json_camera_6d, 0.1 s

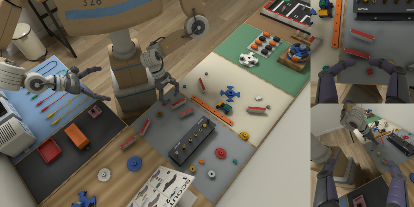R -214 -82 804, 79 -6 60, 35 86 -37, 126, tips 0 -74 146, 0 74 147. L 86 -21 953, 45 72 53, -65 67 -35, 27, tips 0 22 130, 0 -22 131. Base. Camera 865, -8 -52 -85
{"right": {"position": [-0.214, -0.082, 0.804], "rotation": [0.499, -0.505, -0.704, 0.345, 0.861, -0.372], "gripper": 0.126, "thumb": [0.000, -0.074, 0.146], "index": [0.000, 0.074, 0.147]}, "left": {"position": [0.086, -0.021, 0.953], "rotation": [0.608, 0.193, -0.770, -0.655, 0.671, -0.348], "gripper": 0.027, "thumb": [0.000, 0.022, 0.130], "index": [0.000, -0.022, 0.131]}, "base": [0.000, 0.000, 0.000]}

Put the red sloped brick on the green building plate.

{"right": {"position": [-0.214, -0.082, 0.804], "rotation": [0.499, -0.505, -0.705, 0.346, 0.861, -0.372], "gripper": 0.126, "thumb": [0.000, -0.074, 0.146], "index": [0.000, 0.074, 0.147]}, "left": {"position": [0.051, -0.014, 0.973], "rotation": [0.617, 0.196, -0.762, -0.648, 0.677, -0.350], "gripper": 0.026, "thumb": [0.000, 0.021, 0.130], "index": [0.000, -0.021, 0.131]}, "base": [0.000, 0.000, 0.000]}
